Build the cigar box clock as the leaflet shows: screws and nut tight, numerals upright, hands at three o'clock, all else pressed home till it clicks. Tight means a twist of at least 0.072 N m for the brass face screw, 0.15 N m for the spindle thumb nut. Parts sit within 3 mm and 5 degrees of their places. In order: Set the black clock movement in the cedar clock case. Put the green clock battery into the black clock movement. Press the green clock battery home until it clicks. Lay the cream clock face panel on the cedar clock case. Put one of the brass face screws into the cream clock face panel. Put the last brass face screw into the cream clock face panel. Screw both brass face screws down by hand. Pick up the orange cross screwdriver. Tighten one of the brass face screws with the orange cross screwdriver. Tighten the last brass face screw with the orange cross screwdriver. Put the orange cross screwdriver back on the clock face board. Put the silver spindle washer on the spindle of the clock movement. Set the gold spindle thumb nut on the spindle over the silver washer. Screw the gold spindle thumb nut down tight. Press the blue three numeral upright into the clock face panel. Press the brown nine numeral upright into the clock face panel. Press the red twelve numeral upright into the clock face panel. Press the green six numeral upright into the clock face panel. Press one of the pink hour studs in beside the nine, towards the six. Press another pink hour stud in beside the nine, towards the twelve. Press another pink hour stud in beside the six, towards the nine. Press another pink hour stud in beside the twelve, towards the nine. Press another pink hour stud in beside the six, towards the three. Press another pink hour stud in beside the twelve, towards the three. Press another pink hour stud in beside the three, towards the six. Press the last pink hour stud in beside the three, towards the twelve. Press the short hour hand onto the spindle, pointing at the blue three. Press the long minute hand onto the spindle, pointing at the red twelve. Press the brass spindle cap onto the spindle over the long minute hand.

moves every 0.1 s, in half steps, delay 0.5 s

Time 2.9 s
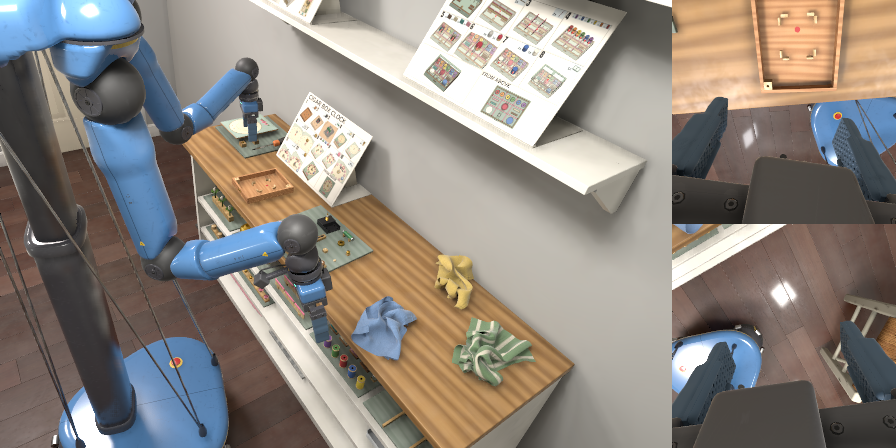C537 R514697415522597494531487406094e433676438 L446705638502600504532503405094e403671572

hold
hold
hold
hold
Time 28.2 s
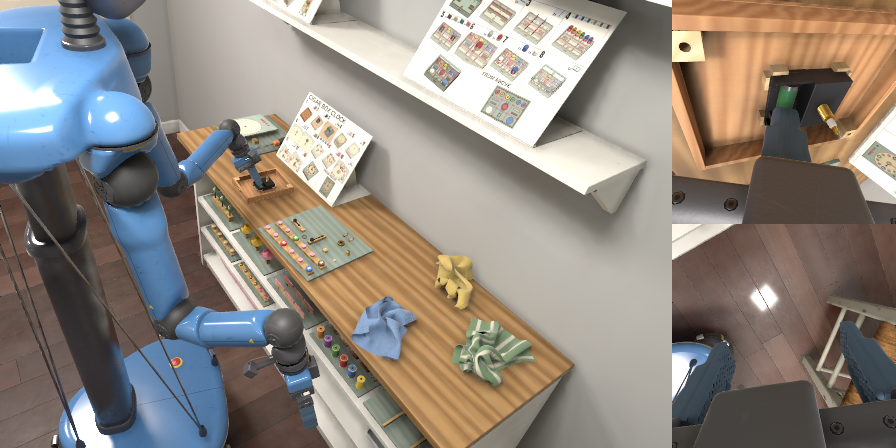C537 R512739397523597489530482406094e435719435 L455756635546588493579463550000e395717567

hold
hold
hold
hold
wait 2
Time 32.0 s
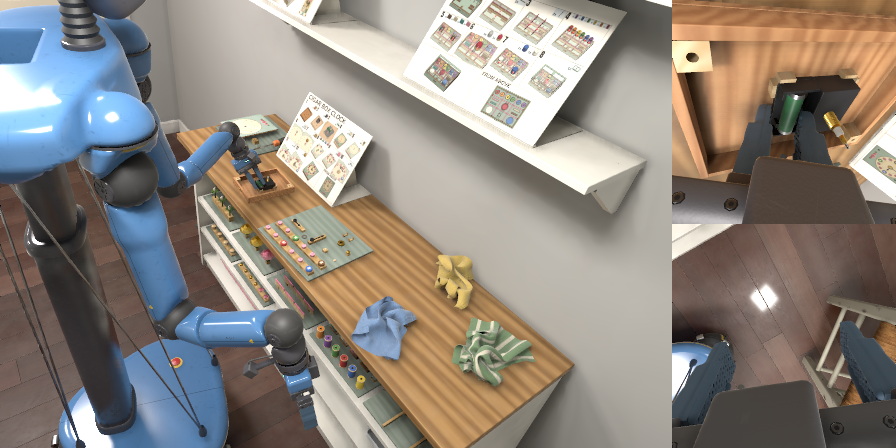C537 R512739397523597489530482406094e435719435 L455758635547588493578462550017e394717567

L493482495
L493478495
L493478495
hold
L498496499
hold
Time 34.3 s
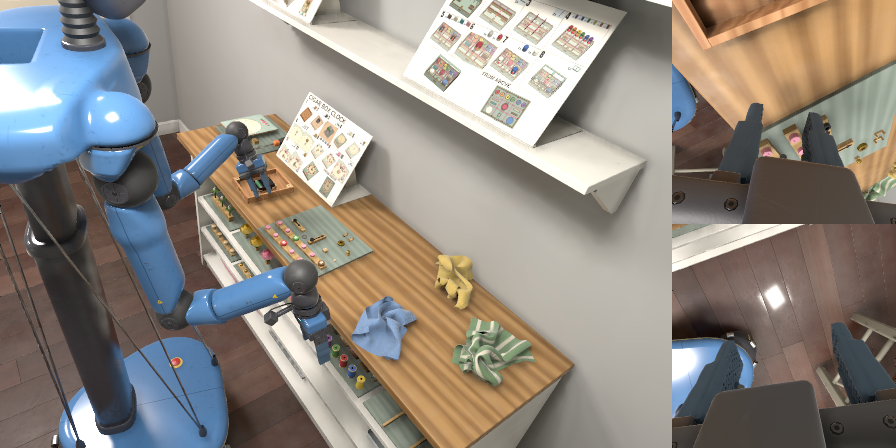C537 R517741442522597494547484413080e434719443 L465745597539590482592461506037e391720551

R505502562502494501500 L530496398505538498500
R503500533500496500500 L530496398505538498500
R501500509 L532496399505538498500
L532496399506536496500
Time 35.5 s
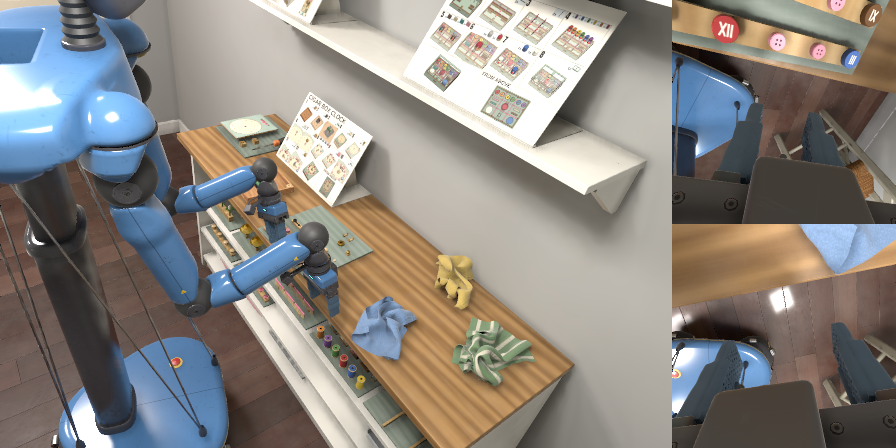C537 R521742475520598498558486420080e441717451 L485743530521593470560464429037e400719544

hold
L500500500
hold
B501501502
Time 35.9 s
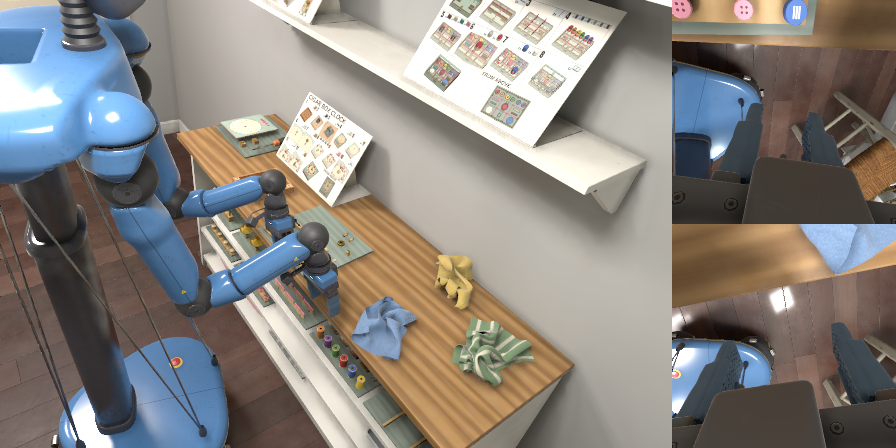C537 R521742475520598498558486420080e441717451 L489742518518594470548465420037e405718542

B503506507
B506513515
B509520524
B512526532
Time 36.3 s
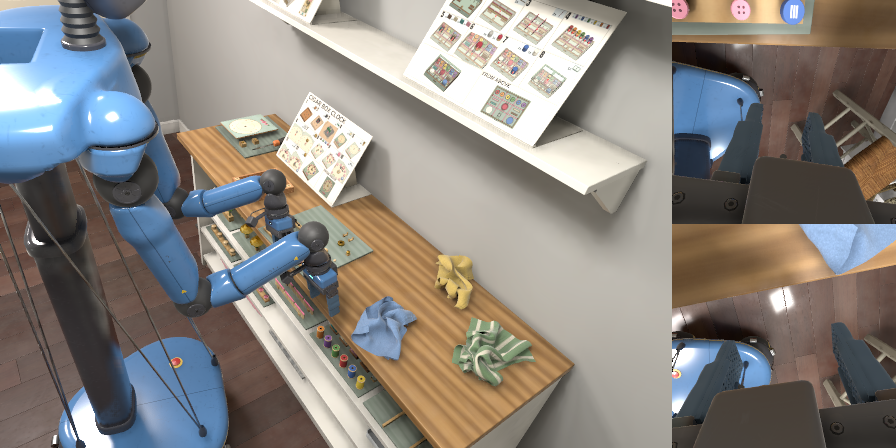C537 R521742475520598498558486420080e441717451 L489742518518593469548464420037e404718542

B514532538
B517538545
B519543552
B520548558
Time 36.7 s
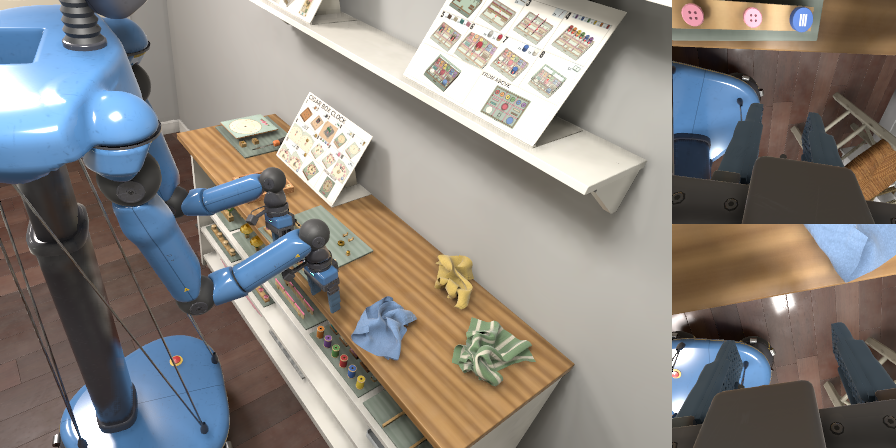C537 R522742483520598499561487422080e443717459 L488742525519594470551465421037e403718549

B522553563
B524557567
B524559571
B525562574
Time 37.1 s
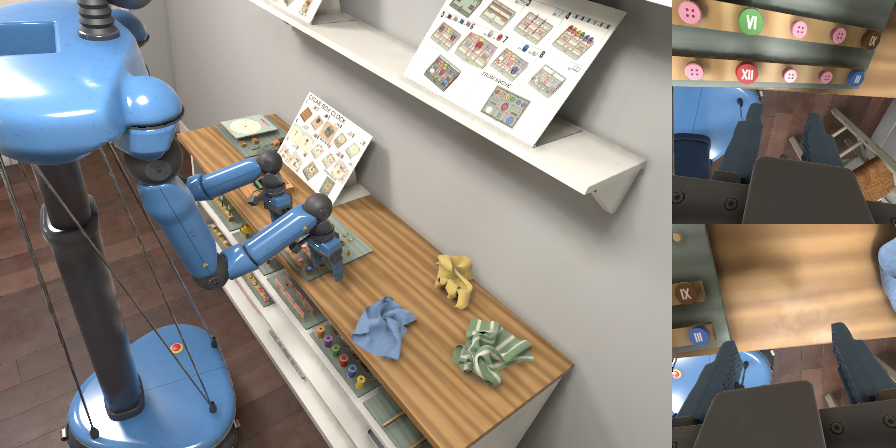C537 R522742518520598501570487430080e448717486 L484742555523593473560464429037e395718569

B526564576
B526565577
B525564577
B526564577
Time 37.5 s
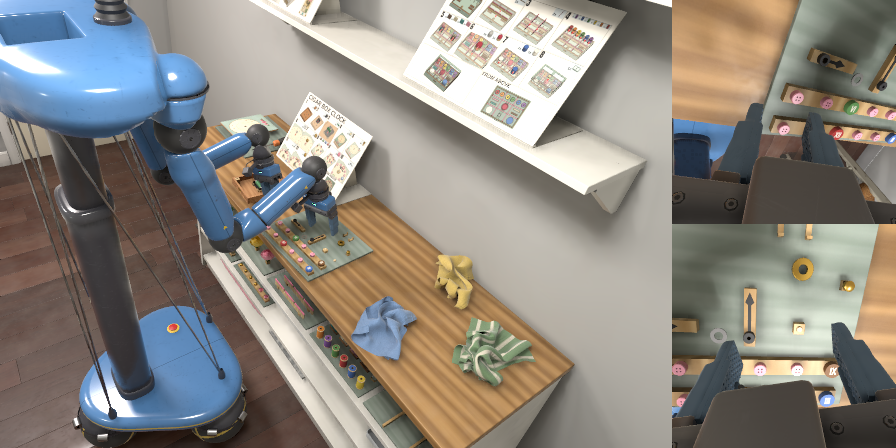C537 R514742572519598505583486446080e447717526 L469742600528593478573464442037e378718597

B526563575
B525561573
B524559570
B523555566
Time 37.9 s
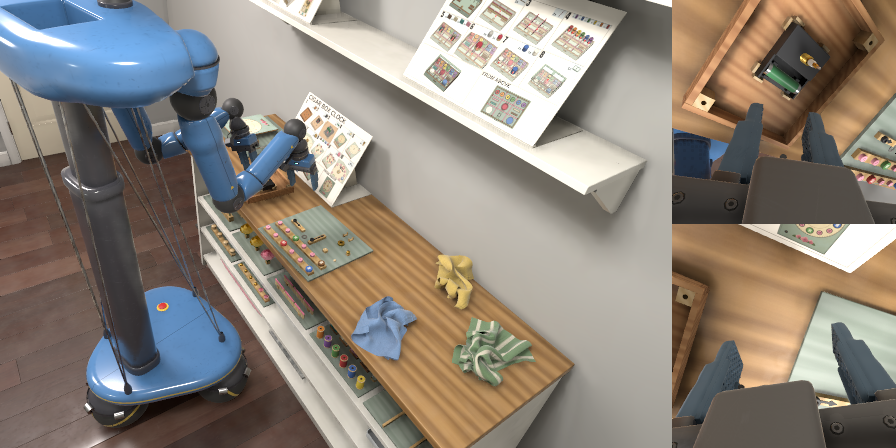C537 R491742631518598509593486467080e436717571 L440742648532593485585464461037e352718624

B521551562
B520546556
B518541550
B516536543
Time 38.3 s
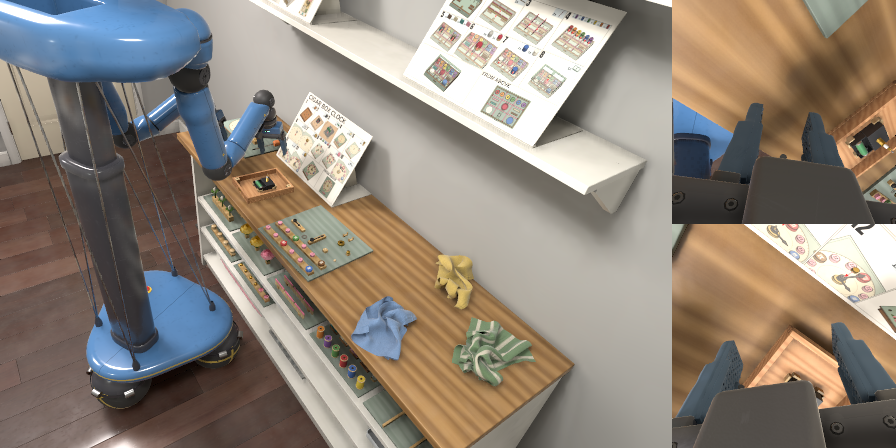C537 R455742682515598513598486489080e416717611 L401742687535593493592464482037e323718643

B513530536
B511524529
B508517521
B505510513
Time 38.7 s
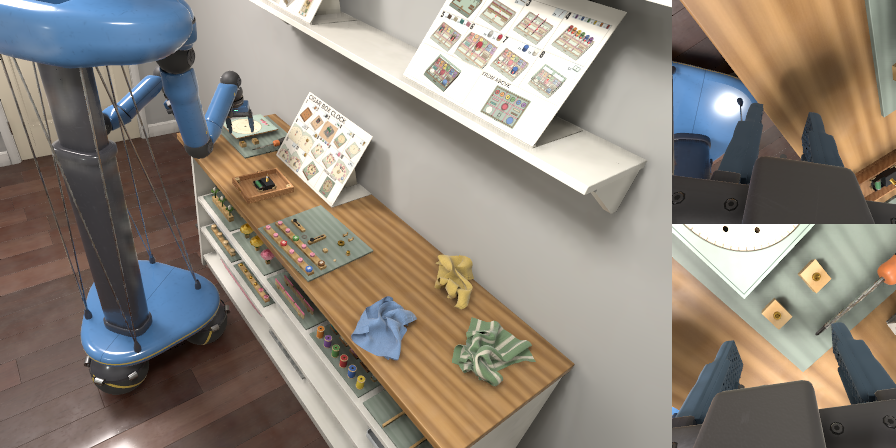C537 R414742719512598516599486509080e395717638 L361742713536593500593464501037e297718653

B502504506
hold
hold
hold
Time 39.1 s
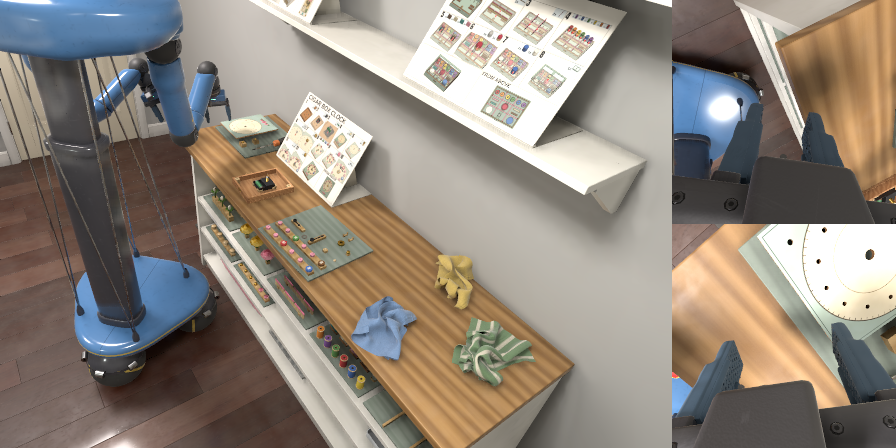C537 R393742733511598517597486518080e381717650 L341742722536593503593464509037e283718656

hold
hold
R525500513497494503508 L530500506500494500500
R554502528492486505500 L565500513500486500500
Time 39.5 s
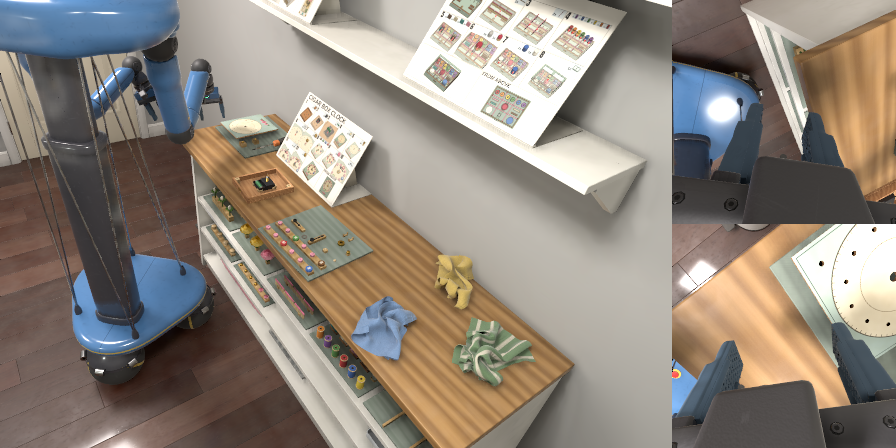C537 R392742734510598517597486519080e380717651 L339742722536593504593464510037e281718656

R577504541488482509500 L589502517500482500500
R587506547488480510500 L601504522500480500500
R589504547488478510500 L605502521500478500500
R587502547488478510500 L603502520500478500500
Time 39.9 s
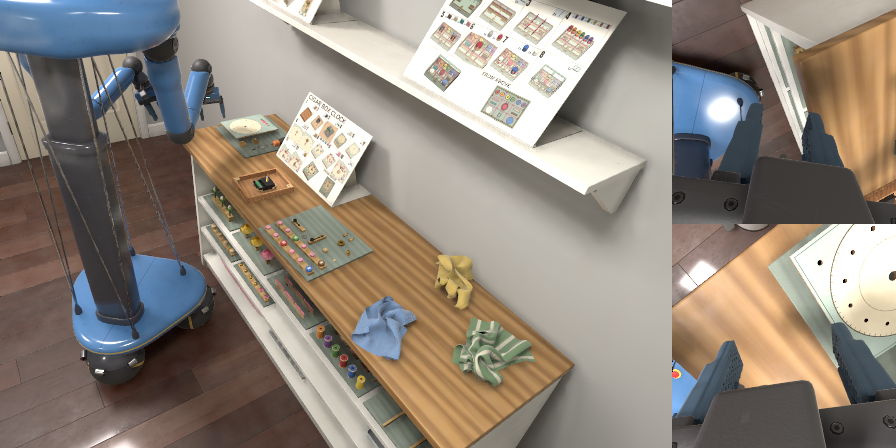C537 R392742734510598517597487520080e381717653 L340742723536593504593464511037e282718657

R587500547488478510500 L603500520501478498500
R587500547488478510500 L601500520501478498500
R580502544488480509500 L593500519501478498500
R573504539491482507500 L585500518501482498500
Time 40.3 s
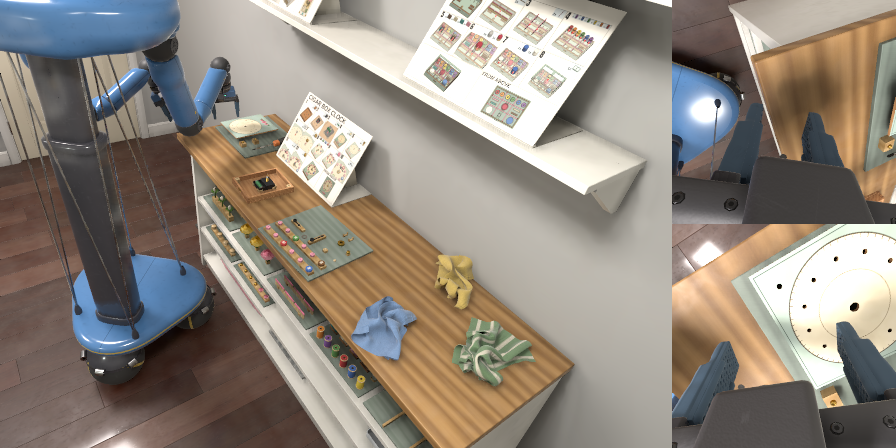C537 R409743743501600509594496535088e390710668 L360743727534594509590465524037e293714664

R561510533494486506500 L585502518502482501500
R541528521495490502500 L593502519502480501500
R521534512 L585510518501482498500
R507518505500498500500 L557528512501486498500
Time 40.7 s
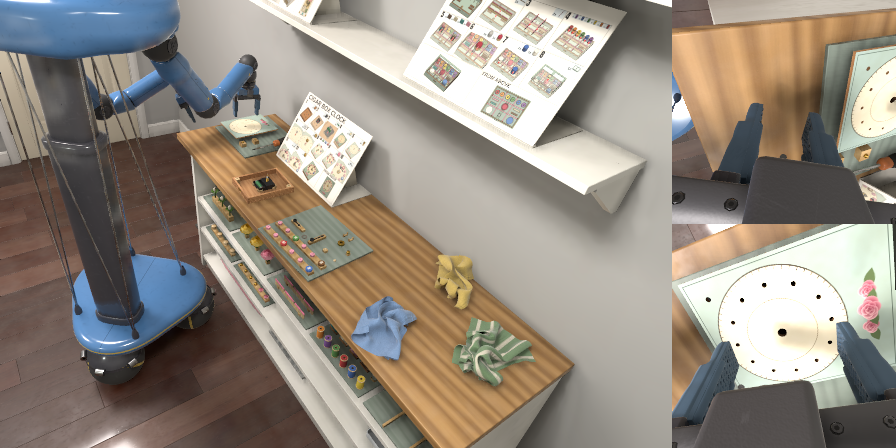C537 R430744755491600496585510552088e404695685 L385744732532594515584465541037e308706671

L528532506
L510518502501498498500
R498500499
hold
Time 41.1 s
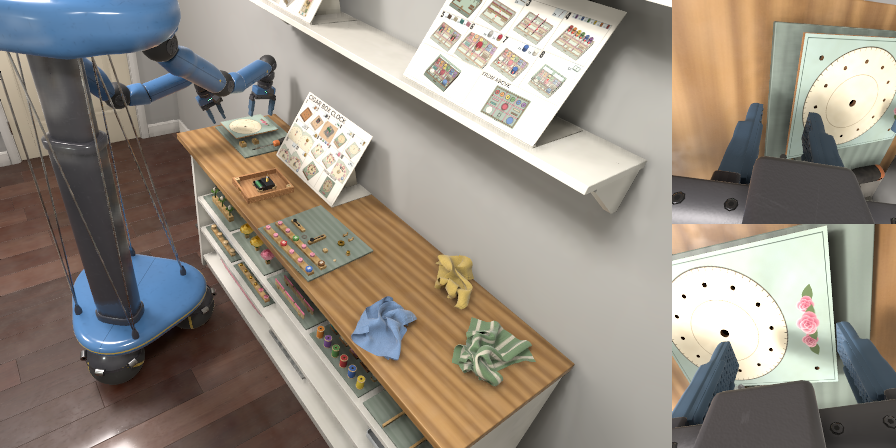C537 R440748760488599491580515558088e412681694 L403745736530594519579465551037e323693677

hold
R501520498 L502520501
R501538498 L503536503
R499532497 L505532504
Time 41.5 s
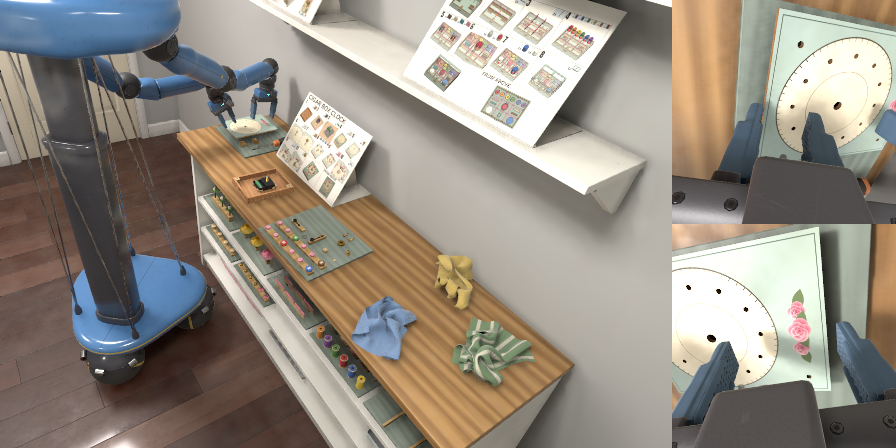C537 R440750760488599491580515558088e412681695 L408750737529593521576464555037e326690678

R495520496 L507520505
R489510494 L509508505
R488502491 L509500505
R492498493 L505498504
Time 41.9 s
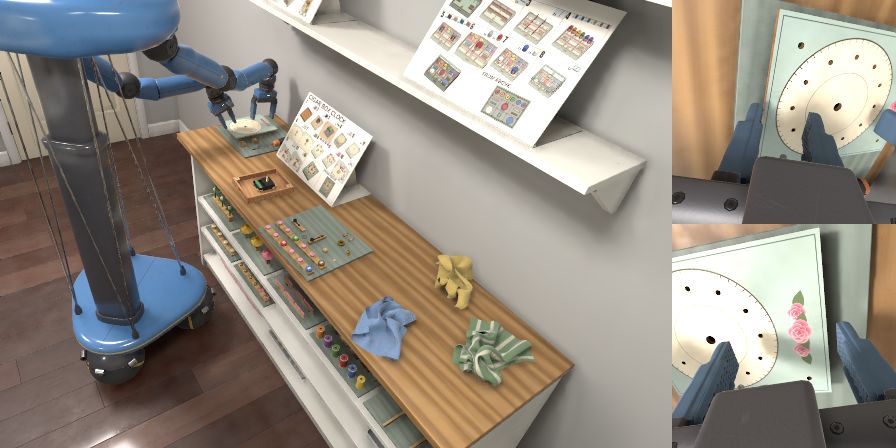C537 R440753760488599491580515558088e412679695 L409753737529593521576464555037e327688679

R495498496500502500500 L503496503
R495488496 L503484503
R494476498 L505472504
R495482496 L504478501
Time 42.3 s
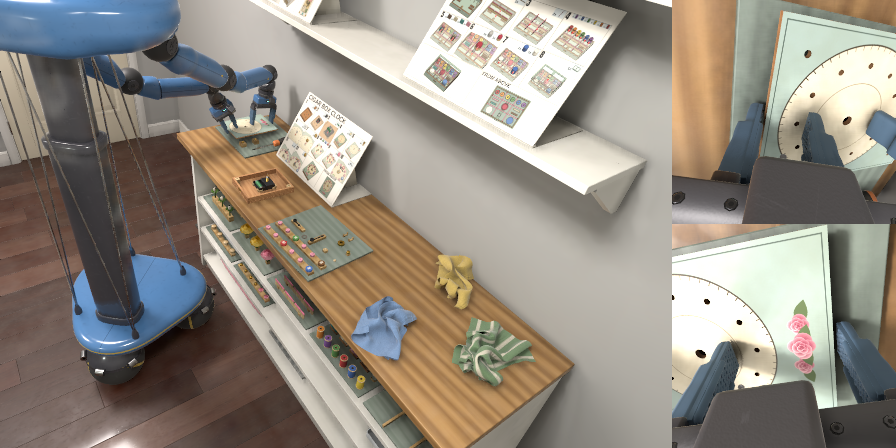C537 R439757759488599491580515558088e411682694 L410757738529593521576464555037e330684681

hold
hold
hold
L505494504
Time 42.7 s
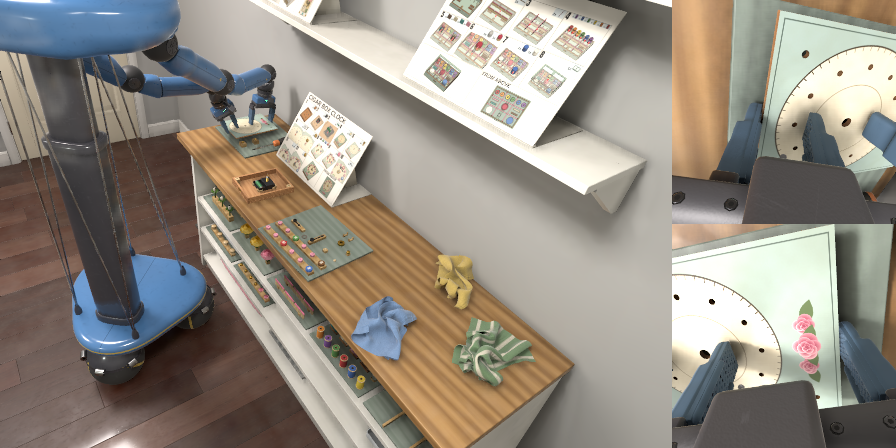C537 R439755759489599492581514557090e410684692 L410755739529594520576465555038e330684681

R494492498e499490502 L503486503e502490501
R494476498e499474502 L503470503e500474500
R495460496e500462500 L503456503e500462500
R495450496e498460499 L504446501e498460499
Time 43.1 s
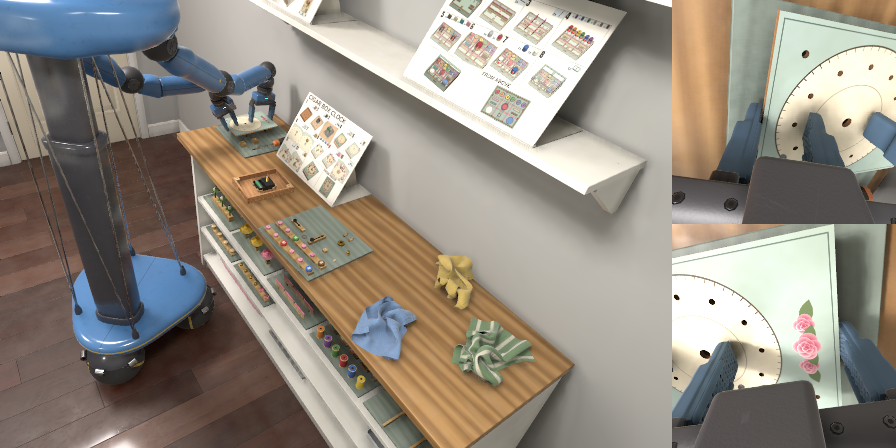C537 R439753759489599492581514557090e410685692 L410754738529594520576465555038e330685680

R495450496e498462499 L504446501e499462497
R495458496e498462499 L504452501e500462500
R495464496e498462499 L503456503e500460500
R495464496e500460500 L503456503e500460500
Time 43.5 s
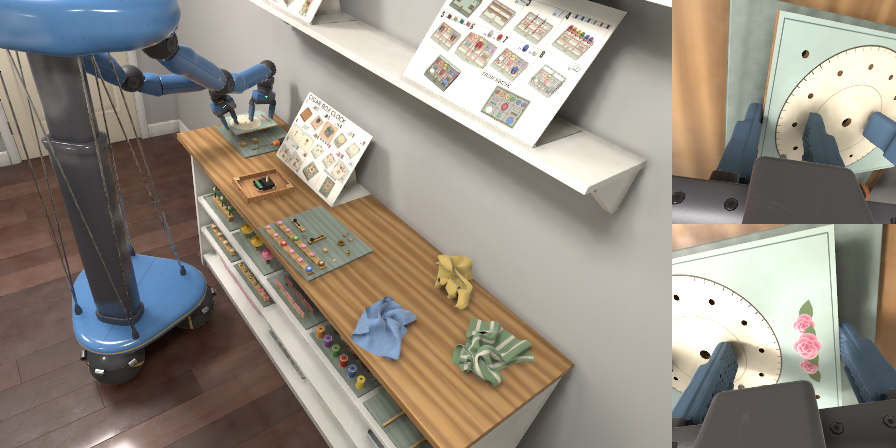C537 R439748759489599492581514557090e410680692 L410749739529594520576465555038e330680681

R495464496e500460500 L503460503e502458501
R495474496e499458502 L504470501e504456501
hold
hold
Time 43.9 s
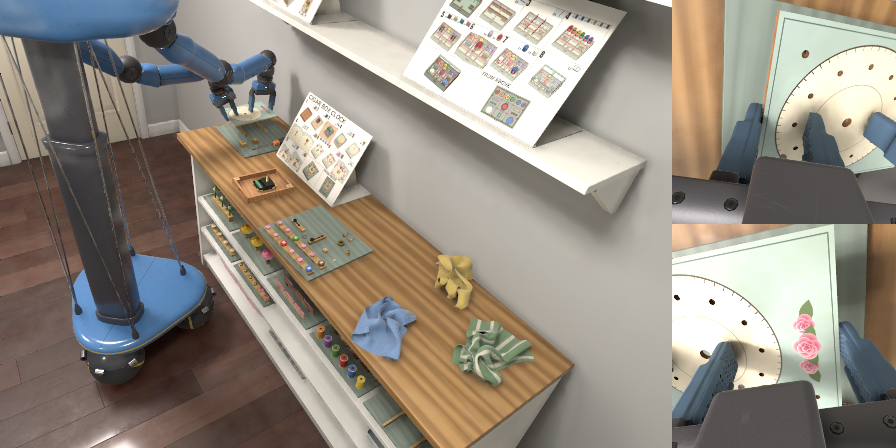C537 R439738759489599492581514557090e410671692 L410738739529594520576465555038e329671680

hold
hold
hold
hold
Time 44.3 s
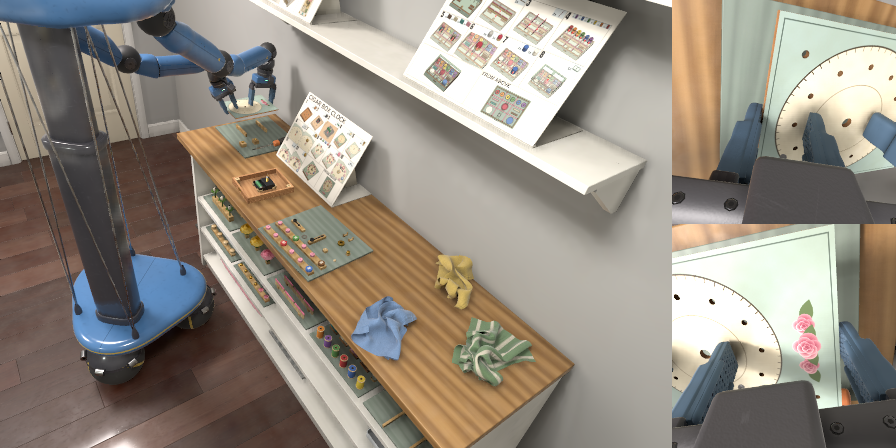C537 R439732759489599492581514557090e410663692 L410733738529594520576465555038e330663681

R472502483499508502500 L475496499501510498500
R446508472497518503500 L442500496500518500500
R426512463497524503500 L421504495500524500500
R419510460497528503500 L413504494501528498500
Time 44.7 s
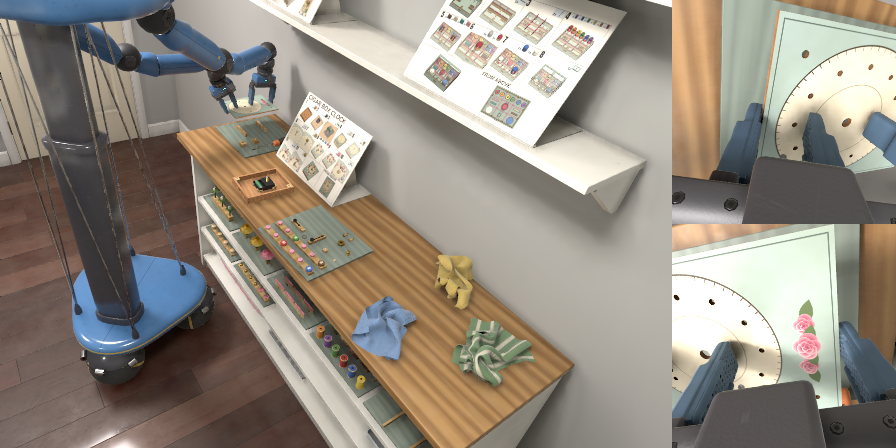C537 R439732759489599492581514557090e410664692 L410733739528594520576465555038e330664681

R414512456499530504500 L408506494501530498500
R414510456499528504500 L411506493503530499500
R414512456499528504500 L413508494503530499500
R414512456499530504500 L415508495500528500500
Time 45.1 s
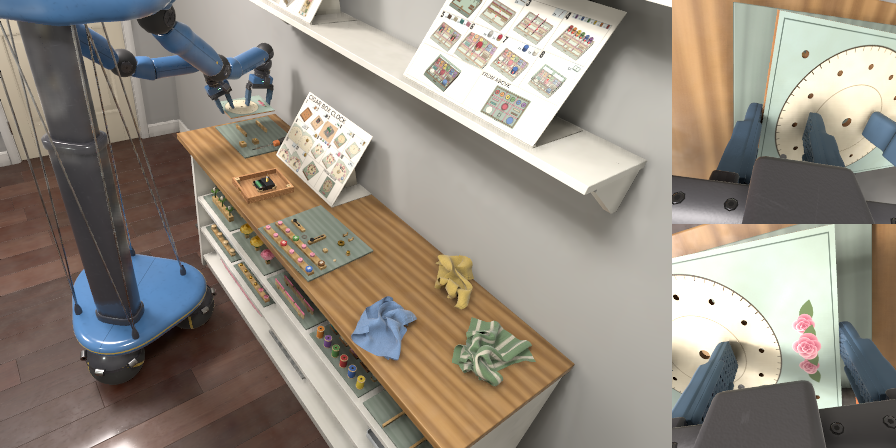C537 R432733755487599493586514550090e405673685 L402733738529594517581466548038e320675678

R413512458497530503500 L415508495500528500500
R411510457497528503500 L417508493501530498500
R409510457499528502500 L417508493501530498500
R411510459499528502500 L419508494501528498500
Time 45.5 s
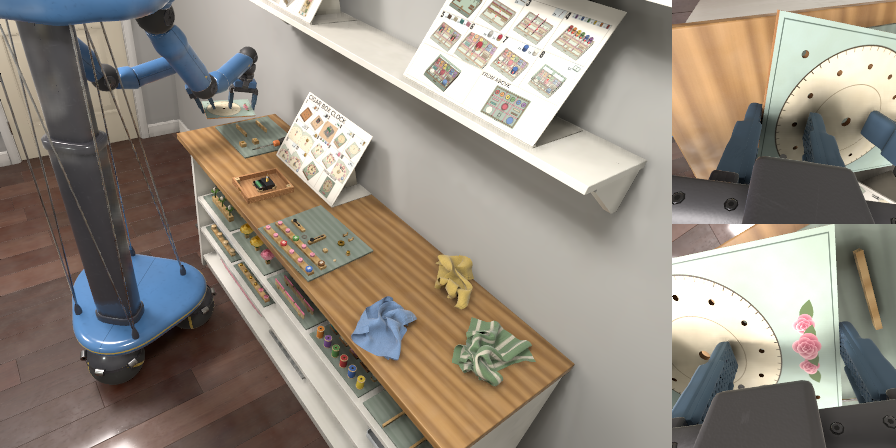C537 R413736745486599497595515527090e394686672 L379736736533594509590466525038e304686673

R420510463499526504500 L432506494501526498500
R436508471501520504500 L449506494501522498500
R461504484501510504500 L472502496
L494500498
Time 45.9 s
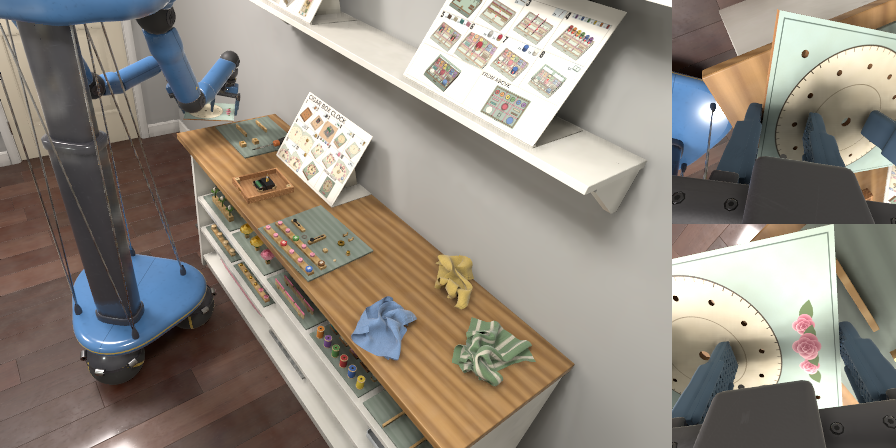C537 R395738736485599500599515505090e386693659 L360738734534594502594466505038e293691669

hold
R496500501
R494500500499500502500
R494498500
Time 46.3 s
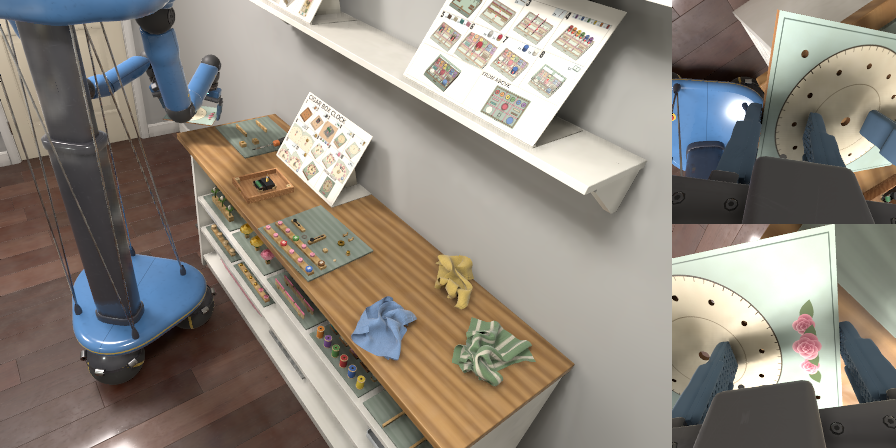C537 R382740730485599502598515491090e381696651 L348739733534594497594466491038e287693667

hold
B500499499
B500499496
B500499494
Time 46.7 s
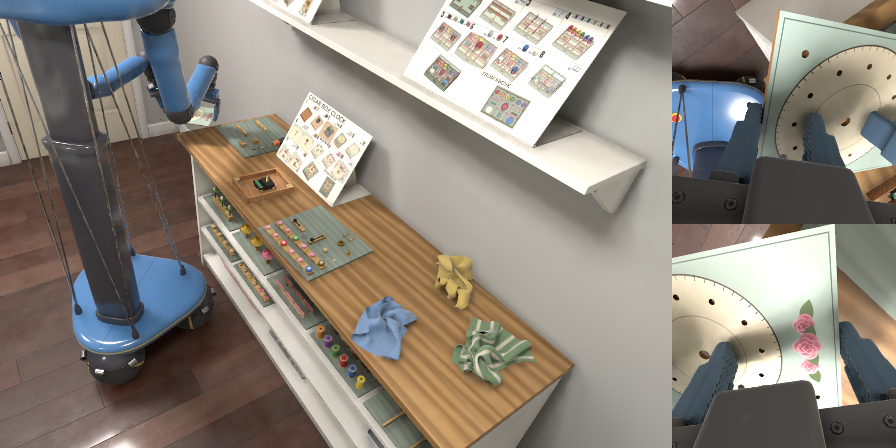C537 R382740730485599502598515490090e381696651 L347740734534594497594466491038e287693667

B500498491
B500497489
B501497487
B501497486
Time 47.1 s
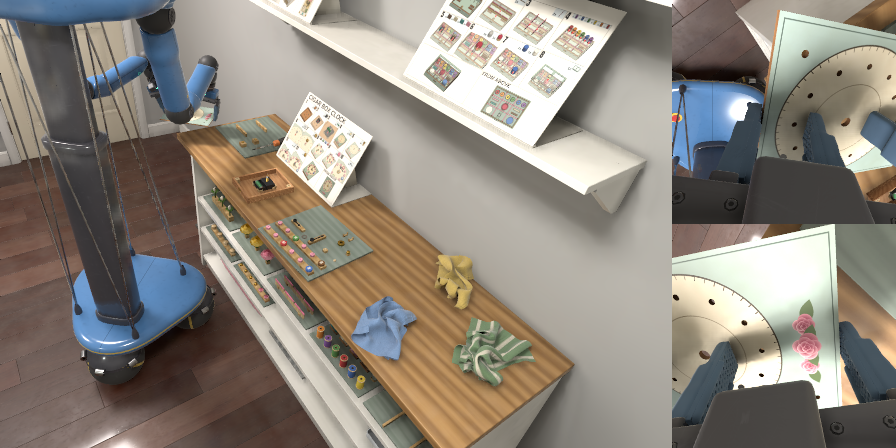C537 R383740730485599502598515490090e382696651 L348740733534594497594466491038e288693667

B501496485
B500496484
B500496483
B500497484
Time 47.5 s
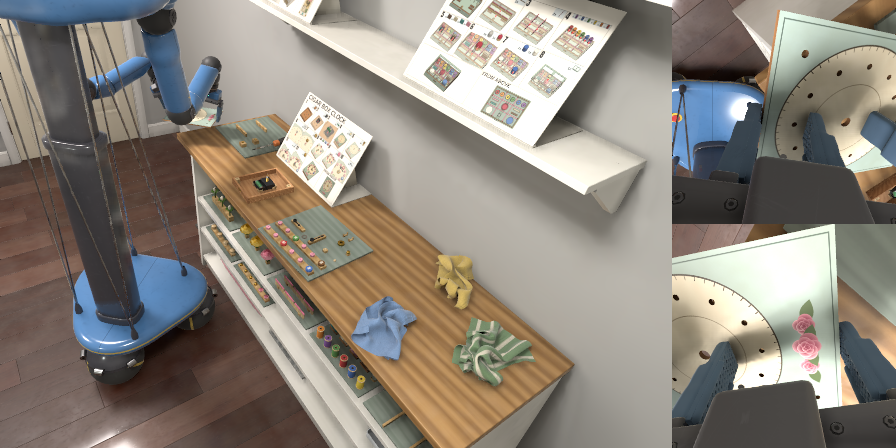C537 R387740728485599502598515487090e384696649 L352740733533594496593466488038e291693668

B501497485
L504498499499502497500 B501497486
L504498499 B501497487
B500497489
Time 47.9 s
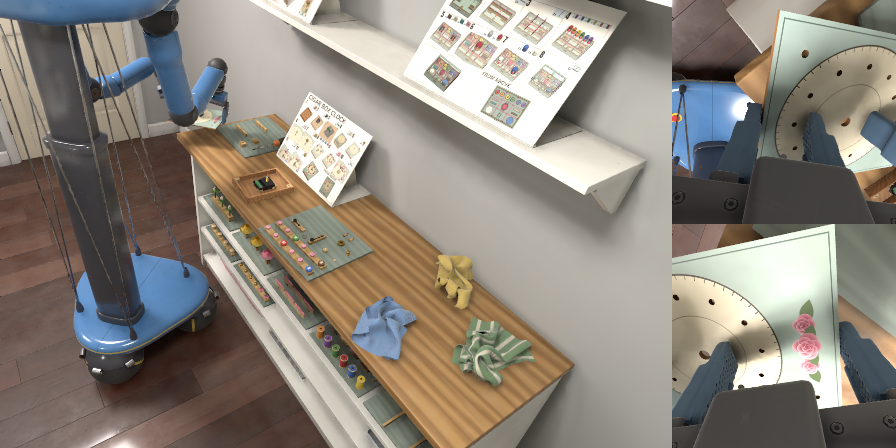C537 R394740725485599503597515482090e387696646 L360740731533594494593466484038e295693669

L505498498501500498500 B500497491
B500498493
L504496495 B500499496
B500500498
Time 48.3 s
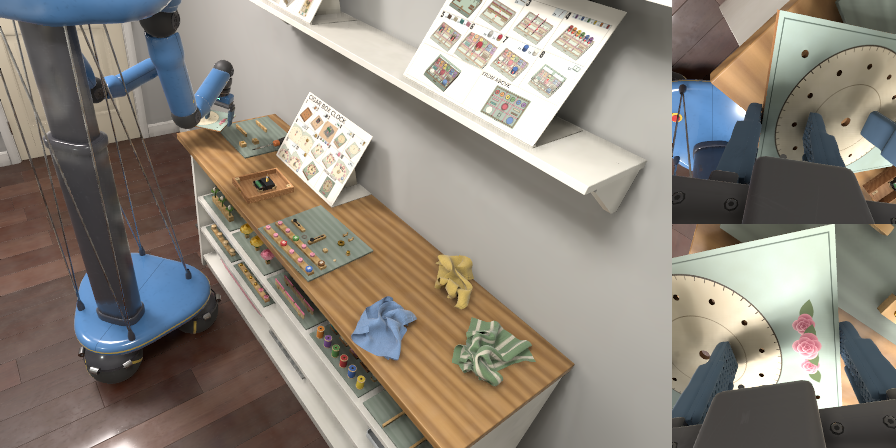C537 R401740721485599503596515478090e390696643 L366740730533594492592466479038e299693671

B500500498
B500499496
B500498494
B501498491
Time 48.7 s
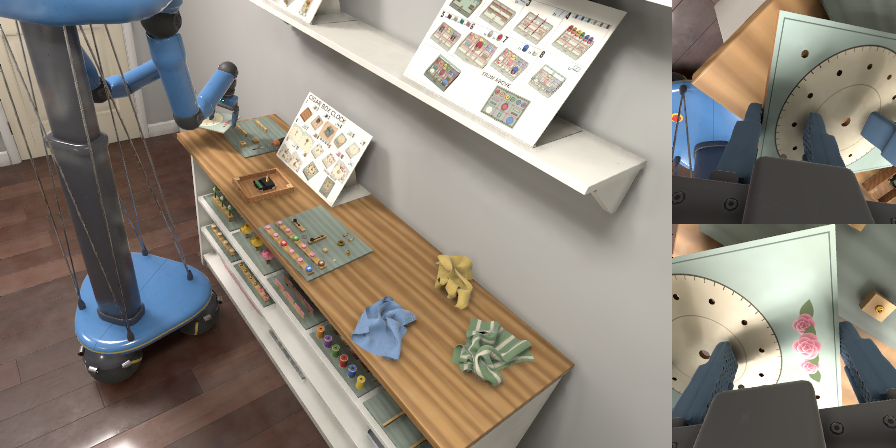C537 R405740719485599504596515475090e392696641 L371739728532594492591467477038e301693671

B501498488
B500497487
B500496486
B501496484
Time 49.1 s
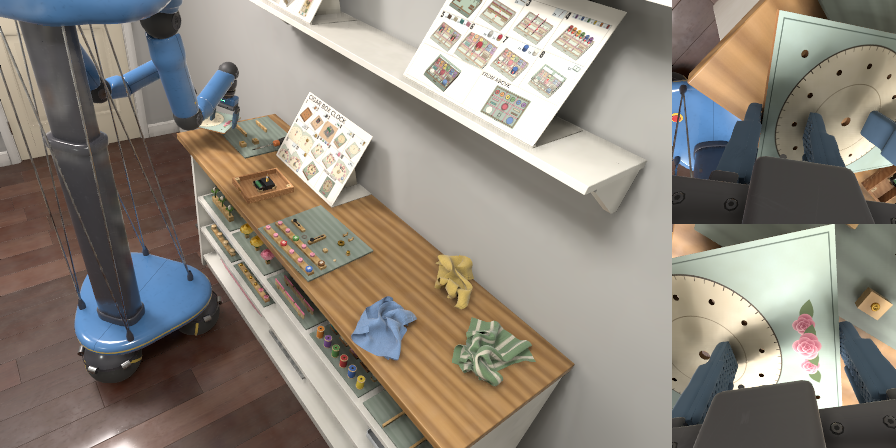C537 R405740719485599504595515474090e392696640 L372739728533594491591466476038e302693671

B501497484
B500497484
B500496484
B501496485
